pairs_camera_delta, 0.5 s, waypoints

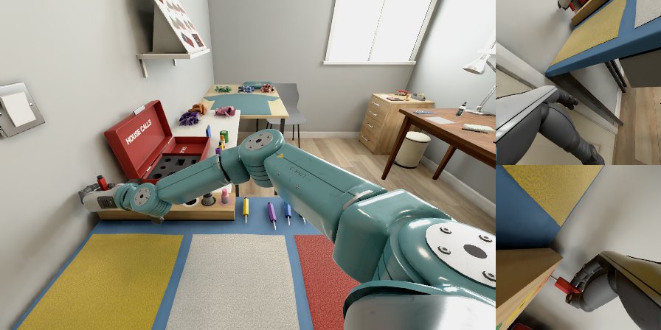R -411 67 585, -54 -29 79, -84 27 -47, 14, tips 15 30 125, 21 57 126, 4 59 125. L -248 450 258, 2 86 51, 77 32 -56, 96, tips 15 12 123, 21 -106 124, 4 -106 125. Base. Head -50 32. Camera 1312, 0 -85 -53

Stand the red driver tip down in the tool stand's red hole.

R: position x=+0 y=+11 z=+7 rotation rx=+0.0 ry=+0.0 rz=+0.1 grip=-13 thumb thumb_x=+2 thumb_y=+16 thumb_z=-5 index index_x=-1 index_y=-11 index_z=-4 middle middle_x=+0 middle_y=-4 middle_z=-2 | base forward=+0 left=+0 turn_left=+0.0 | head pan=+0.2 tilt=+0.1
